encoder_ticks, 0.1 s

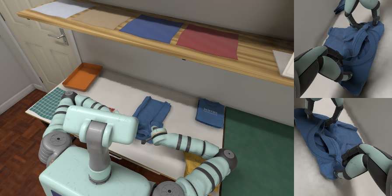R joints 81 58 -71 137 71 -94 105, 436 -75 830, 0 0 -100, 91 41 0, 21, tips 13 21 105, 18 54 106, 3 56 105. L joints 81 55 -68 137 74 -99 107, 433 62 836, 0 0 -100, -91 41 0, 24, tips 13 -21 104, 18 -58 105, 3 -58 105. Torso joints 146. Base. Camera 4 -168 1641, 64 22 -74, 38 -92 5
2975,2709,1245,3611,2860,978,3240,21,13,21,105,18,54,106,3,56,105,2970,2671,1273,3604,2891,926,3261,24,13,-21,104,18,-58,105,3,-58,105,146,0,0,2048

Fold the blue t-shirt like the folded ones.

2975,2709,1245,3610,2859,978,3240,13,13,25,105,18,48,106,3,51,105,2969,2671,1273,3604,2891,926,3260,17,13,-25,104,18,-54,105,3,-54,105,146,0,0,2048
